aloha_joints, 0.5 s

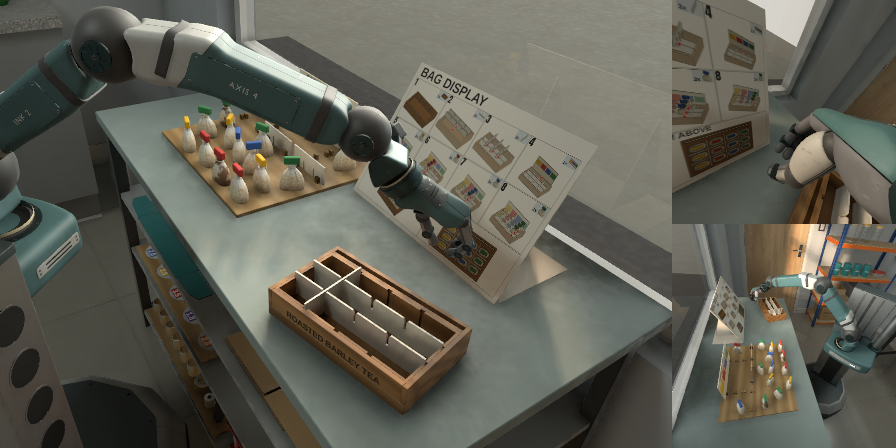R joints 84 44 67 27 28, 170 -739 114, 30 -11 -95, -27 -96 3, 18, tips 15 30 124, 21 63 125, 4 64 125. Torso joints 473. Base. Camera -575 -711 642, 80 16 -57, 23 -97 5
[1.463, 0.764, 1.172, 0.470, 0.488, 0.19, 0.015, 0.030, 0.124, 0.021, 0.063, 0.125, 0.004, 0.064, 0.125, 0.473, 0.000, 0.000, 0.000]

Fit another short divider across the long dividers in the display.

[1.448, 0.806, 1.093, 0.505, 0.492, 0.19, 0.015, 0.030, 0.124, 0.021, 0.063, 0.125, 0.004, 0.063, 0.125, 0.473, 0.000, 0.000, 0.000]
